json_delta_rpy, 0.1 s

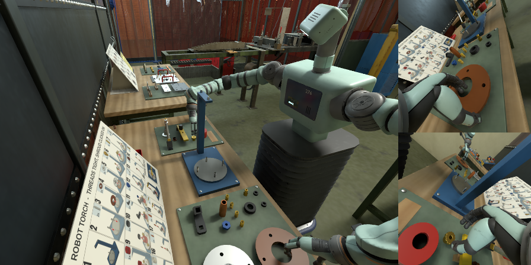R 518 -262 66, 0 0 -100, 33 94 0, 37, tips 13 14 104, 20 64 105, 5 64 105. L 412 434 37, 0 0 -100, -71 70 0, 57, tips 13 -5 104, 20 -74 105, 6 -74 105. Base. Camera 781 569 624, -28 -79 -55, -95 32 1

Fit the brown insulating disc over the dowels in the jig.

{"left": {"position": {"x": -0.2, "y": 0.3, "z": -4.8}}}
